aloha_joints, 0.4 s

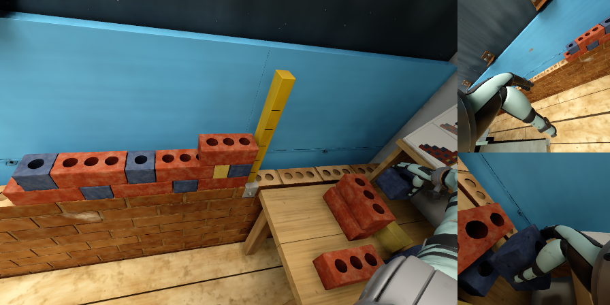R joints -7 59 80 43 85 -78 -41, 155 -870 770, 2 -22 -97, 89 -44 12, 81, tips 13 -3 105, 18 94 99, 4 90 105. L joints -66 81 119 115 145 -104 47, 318 456 1120, 0 0 -100, -100 0 0, 81, tips 13 10 103, 18 -89 104, 3 -90 105. Torso joints 137. Base. Head -37 32. Camera 204 -56 1247, 51 -51 -70, -58 -80 16
[-1.155, 1.413, 2.080, 1.999, 2.532, -1.810, 0.814, 1.00, 0.013, 0.010, 0.103, 0.018, -0.089, 0.104, 0.003, -0.090, 0.105, -0.130, 1.021, 1.402, 0.753, 1.488, -1.355, -0.720, 1.00, 0.013, -0.003, 0.105, 0.018, 0.094, 0.099, 0.004, 0.090, 0.105, 0.137, 0.000, 0.000, 0.000, -0.647, 0.560]

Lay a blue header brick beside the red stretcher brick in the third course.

[-1.154, 1.411, 2.079, 1.996, 2.534, -1.811, 0.811, 1.00, 0.013, 0.010, 0.103, 0.018, -0.089, 0.104, 0.003, -0.090, 0.105, -0.179, 0.801, 1.322, 1.387, 1.395, -1.474, -0.254, 0.84, 0.013, 0.030, 0.105, 0.018, 0.076, 0.104, 0.004, 0.070, 0.106, 0.136, 0.000, 0.000, 0.000, -0.649, 0.561]
